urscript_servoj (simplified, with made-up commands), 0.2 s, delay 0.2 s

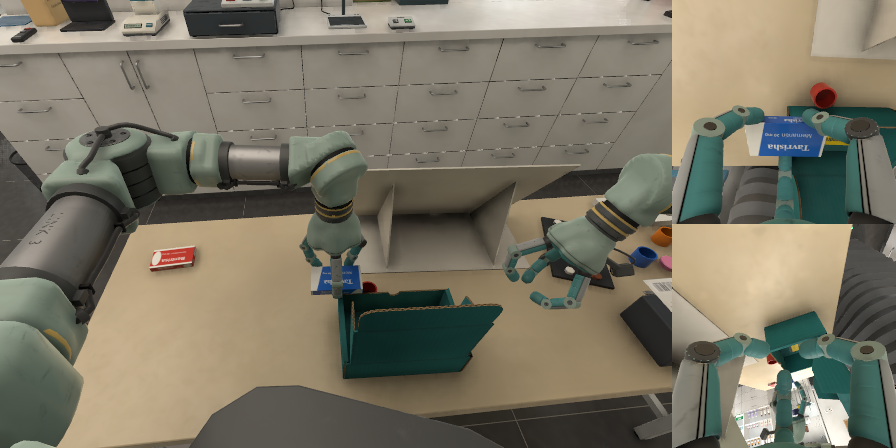R joints 96 47 -112 85 -76 82 32, 494 -222 138, -22 45 -86, -82 39 42, 36, tips 0 -26 133, 23 13 132, -22 13 132. L joints 83 30 -91 105 -128 106 -1, 467 108 116, -4 -1 -100, 74 -67 -2, 60, tips 0 32 145, 30 -17 145, -42 -23 147. Torso joints 436. Base. Camera 106 18 623, 68 16 -72, 23 -97 0
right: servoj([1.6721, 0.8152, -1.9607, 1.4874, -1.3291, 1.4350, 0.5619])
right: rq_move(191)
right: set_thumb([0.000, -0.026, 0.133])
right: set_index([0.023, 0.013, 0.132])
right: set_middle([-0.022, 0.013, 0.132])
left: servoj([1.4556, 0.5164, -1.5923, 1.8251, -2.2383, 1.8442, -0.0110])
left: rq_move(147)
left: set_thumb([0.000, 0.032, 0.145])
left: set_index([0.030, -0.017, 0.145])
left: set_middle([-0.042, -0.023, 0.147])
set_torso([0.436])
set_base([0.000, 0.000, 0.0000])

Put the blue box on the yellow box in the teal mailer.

right: servoj([1.6723, 0.8161, -1.9605, 1.4889, -1.3290, 1.4343, 0.5627])
right: rq_move(190)
right: set_index([0.022, 0.013, 0.132])
right: set_middle([-0.022, 0.013, 0.133])
left: servoj([1.4553, 0.2611, -1.5775, 1.7523, -2.2525, 1.8756, 0.1425])
left: rq_move(174)
left: set_thumb([-0.001, 0.029, 0.144])
left: set_index([0.018, -0.021, 0.143])
left: set_middle([-0.017, -0.011, 0.141])
set_base([0.000, 0.000, 0.0001])
